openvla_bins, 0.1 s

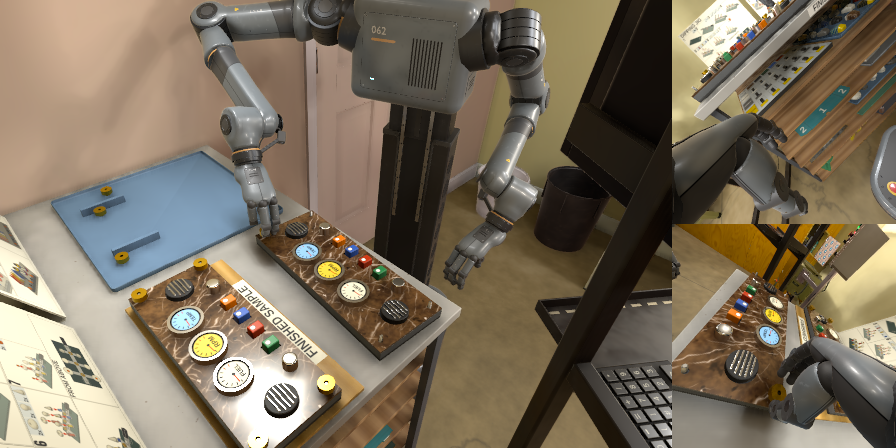R -155 -1 982, -3 80 60, 37 57 -74, 33, tips 17 22 123, 26 72 124, 6 72 124, -13 40 66. L 323 115 1107, -2 80 60, 83 -32 45, 80, tips 17 2 123, 28 -94 124, 6 -95 125, -17 -96 121. Base. Camera 1533, 1 -80 -60

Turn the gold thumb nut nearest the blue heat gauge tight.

127 128 128 128 108 113 89 128 128 128 128 128 128 128 128 128 128 128 128 128 128 128 128 128 128 213 128 128 128 128 128 128 128 128 128 128 128 128 128 128 128
